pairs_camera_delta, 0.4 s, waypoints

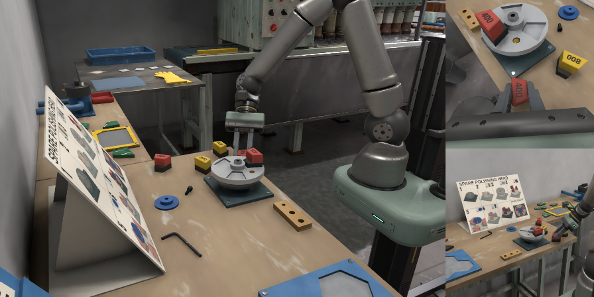R 56 15 1015, -11 95 -30, -99 -7 14, 25. Base. Camera 471, 1 -91 -41

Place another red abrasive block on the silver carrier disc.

position x=+4 y=-94 z=-54 rotation rx=+0.2 ry=-15.3 rz=-7.0 grip=-25 | base forward=+0 left=+0 turn_left=+0.0
